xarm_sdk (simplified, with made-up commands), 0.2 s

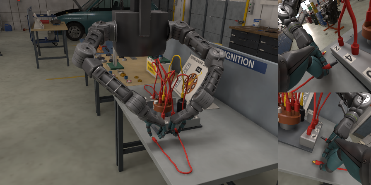R 537 -49 852, -14 1 -99, 8 100 0, 25, tips 15 27 124, 21 67 125, 4 67 125, -12 67 121. L 538 65 854, -14 3 -99, 9 100 1, 9, tips 16 -34 123, 22 -58 125, 5 -58 125, -13 -56 122. Base. Camera 1491 -376 1500, -89 23 -39, 24 97 2
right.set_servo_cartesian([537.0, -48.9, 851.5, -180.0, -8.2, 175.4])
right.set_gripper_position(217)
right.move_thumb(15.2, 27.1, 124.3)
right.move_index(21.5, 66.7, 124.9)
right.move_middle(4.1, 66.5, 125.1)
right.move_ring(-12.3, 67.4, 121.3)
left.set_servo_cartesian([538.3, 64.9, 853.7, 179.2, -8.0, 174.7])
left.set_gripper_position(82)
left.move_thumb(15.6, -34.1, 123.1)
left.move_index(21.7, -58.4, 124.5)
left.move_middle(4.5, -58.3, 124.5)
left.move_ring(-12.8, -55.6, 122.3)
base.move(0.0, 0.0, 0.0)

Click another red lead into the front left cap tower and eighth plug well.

right.set_servo_cartesian([536.7, -47.6, 848.5, -180.0, -8.2, 177.9])
right.set_gripper_position(216)
right.move_thumb(15.1, 27.2, 124.3)
right.move_index(21.5, 67.1, 125.1)
right.move_middle(4.1, 67.0, 125.2)
right.move_ring(-12.5, 68.1, 121.4)
left.set_servo_cartesian([538.2, 64.9, 853.7, 179.2, -8.0, 174.7])
left.set_gripper_position(0)
left.move_thumb(17.2, -52.4, 116.1)
left.move_index(20.8, -48.0, 120.4)
left.move_middle(4.7, -53.6, 122.5)
left.move_ring(-12.7, -55.0, 121.8)
base.move(0.0, -0.1, 0.0)
